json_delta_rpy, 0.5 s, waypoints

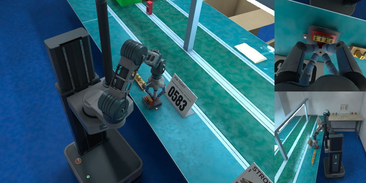R 124 377 813, 0 0 -100, -74 67 0, 21, tips 0 -19 158, 21 0 157, 0 21 158, -20 0 157. Base. Camera 893 -336 1935, -55 41 -72, 59 80 0

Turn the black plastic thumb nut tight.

{"arm": {"position": {"x": -0.6, "y": 0.6, "z": 0.9}, "rotation": {"roll": -0.1, "pitch": 0.3, "yaw": -61.8}, "grip": 0.05, "thumb": {"thumb_x": 0.0, "thumb_y": 12.7, "thumb_z": -6.1}, "index": {"index_x": -18.7, "index_y": 0.0, "index_z": -9.2}, "middle": {"middle_x": 0.0, "middle_y": -18.6, "middle_z": -9.4}, "ring": {"ring_x": 17.0, "ring_y": 0.0, "ring_z": -8.8}}}
